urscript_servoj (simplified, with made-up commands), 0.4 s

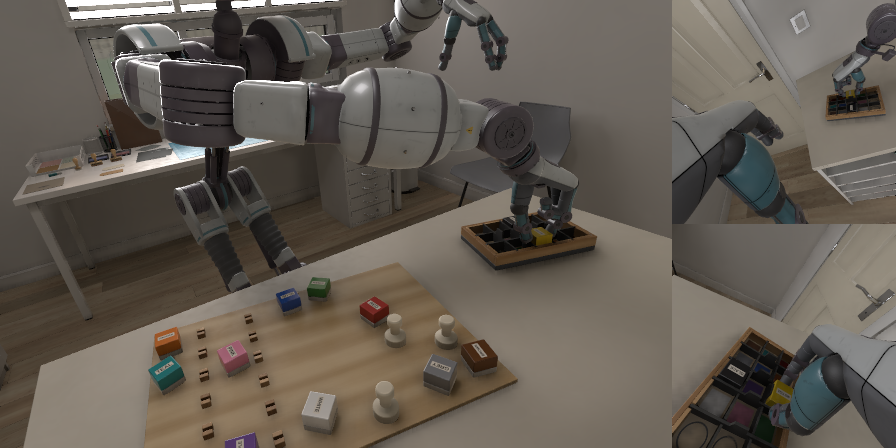R joints 117 15 -101 70 94 -39 -3, 878 146 52, 3 3 -100, 55 83 4, 16, tips 22 32 154, 23 82 155, 9 55 80. L joints 84 89 -30 127 82 -82 39, 564 423 323, 0 0 -100, -100 0 0, 119, tips 22 14 152, 30 -130 154, 6 -130 154. Torso joints 422. Camera 1090 -558 425, -67 59 -44, 70 71 -10
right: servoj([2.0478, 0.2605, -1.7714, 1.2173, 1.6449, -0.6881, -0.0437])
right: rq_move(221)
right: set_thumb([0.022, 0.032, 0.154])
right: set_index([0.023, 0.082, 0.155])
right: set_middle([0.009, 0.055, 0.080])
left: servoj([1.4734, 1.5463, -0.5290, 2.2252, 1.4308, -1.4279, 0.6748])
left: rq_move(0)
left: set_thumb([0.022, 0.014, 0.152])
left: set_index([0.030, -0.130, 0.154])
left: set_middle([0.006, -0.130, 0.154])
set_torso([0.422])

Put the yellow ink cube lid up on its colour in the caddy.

right: servoj([2.0467, 0.2617, -1.7717, 1.2184, 1.6423, -0.6865, -0.0426])
right: rq_move(253)
right: set_thumb([0.023, 0.037, 0.152])
right: set_index([0.024, 0.076, 0.153])
